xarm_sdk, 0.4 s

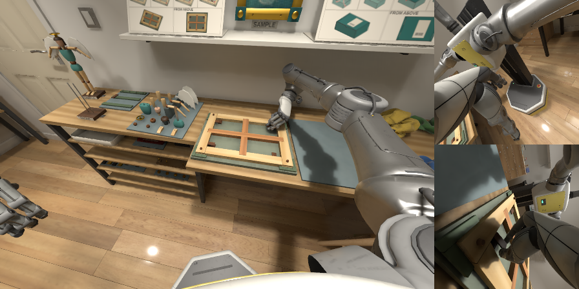R 660 -366 41, 10 57 -81, -97 23 4, 5, tips 16 36 134, 17 66 135, 7 48 68, -11 47 60. L 306 361 218, 0 0 -100, 71 71 0, 104, tips 9 10 133, 25 -112 135, 6 -113 135, -11 -113 131. Base. Head -9 46. Camera 134 -13 504, 68 -11 -72, -16 -99 0
right.set_servo_cartesian([659.6, -365.9, 41.0, 177.0, 35.5, -105.1])
right.set_gripper_position(41)
right.move_thumb(16.1, 36.0, 134.1)
right.move_index(16.7, 66.0, 134.7)
right.move_middle(7.3, 48.4, 67.8)
right.move_ring(-10.7, 46.7, 60.4)
left.set_servo_cartesian([305.9, 361.2, 218.3, 179.8, 0.0, 134.9])
left.set_gripper_position(850)
left.move_thumb(8.8, 10.0, 133.1)
left.move_index(24.9, -112.4, 134.9)
left.move_middle(6.5, -112.6, 135.3)
left.move_ring(-11.3, -113.2, 131.3)
base.move(0.0, 0.0, 0.0)
head.move(-9.3, 45.8)

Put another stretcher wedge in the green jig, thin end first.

right.set_servo_cartesian([657.5, -373.4, 39.1, 177.0, 35.4, -105.2])
right.set_gripper_position(0)
right.move_thumb(18.2, 51.2, 129.7)
right.move_index(18.7, 50.8, 129.2)
right.move_middle(7.2, 48.0, 68.3)
right.move_ring(-10.7, 46.0, 60.8)
left.set_servo_cartesian([306.0, 361.5, 218.2, 179.9, 0.1, 134.9])
head.move(-9.5, 45.8)
